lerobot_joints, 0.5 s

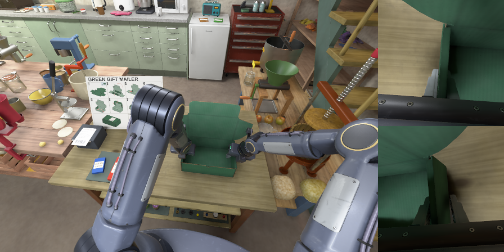R joints 7 51 15 99 -49 21 41, 542 -103 34, 28 26 -92, 7 -97 -25, 32. L joints -31 56 -31 107 -21 3 37, 528 133 22, 40 2 -91, 6 -100 0, 9. Torso joints 527. Base. Head 11 47. Camera 51 15 741, 67 14 -73, 20 -98 0
{"right_j1.pos": 7.1, "right_j2.pos": 50.8, "right_j3.pos": 14.7, "right_j4.pos": 99.1, "right_j5.pos": -49.3, "right_j6.pos": 21.2, "right_j7.pos": 41.1, "right_grip.pos": 29, "left_j1.pos": -31.2, "left_j2.pos": 55.6, "left_j3.pos": -30.6, "left_j4.pos": 107.0, "left_j5.pos": -21.3, "left_j6.pos": 3.0, "left_j7.pos": 37.1, "left_grip.pos": 9, "t1.pos": 526.7, "forward.pos": 0.0, "left.pos": 0.0, "turn_left.pos": 0.0, "pan.pos": 11.5, "tilt.pos": 46.5}

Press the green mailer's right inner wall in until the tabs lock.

{"right_j1.pos": -2.8, "right_j2.pos": 48.9, "right_j3.pos": 11.6, "right_j4.pos": 95.4, "right_j5.pos": -48.4, "right_j6.pos": 37.5, "right_j7.pos": 44.3, "right_grip.pos": 26, "left_j1.pos": -31.8, "left_j2.pos": 56.9, "left_j3.pos": -31.9, "left_j4.pos": 107.5, "left_j5.pos": -21.1, "left_j6.pos": 0.6, "left_j7.pos": 37.6, "left_grip.pos": 8, "t1.pos": 526.1, "forward.pos": 0.0, "left.pos": 0.1, "turn_left.pos": 0.0, "pan.pos": 11.4, "tilt.pos": 46.5}
